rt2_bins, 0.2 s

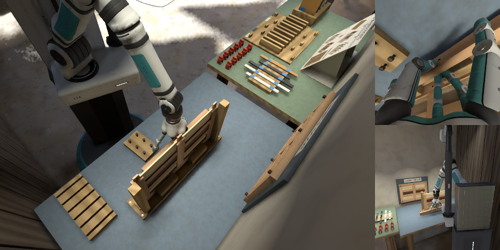R 430 264 78, 9 4 -99, 92 38 10, 16, tips 0 -17 147, 99 -32 140, 9 13 146, -8 14 146, -100 -33 139. Base. Camera 845 70 934, -46 27 -85, 44 89 5

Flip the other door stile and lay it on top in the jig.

0 128 128 129 128 128 128 252 128 129 126 127 129 129 128 127 127 128 126 127 130 129 130 128 128 128
